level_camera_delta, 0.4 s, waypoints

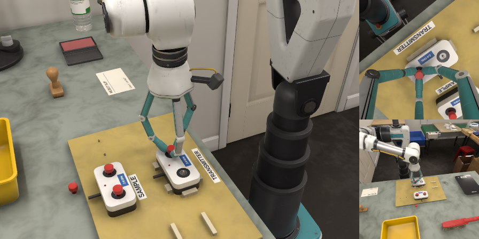R -20 530 598, 0 100 0, -68 0 -74, 12, tips 0 -12 198, 10 6 198, -12 7 198. Camera 587, -1 61 79, 100 1 0

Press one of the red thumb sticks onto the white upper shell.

R500513500500500499488t500514495i480488491m519489492
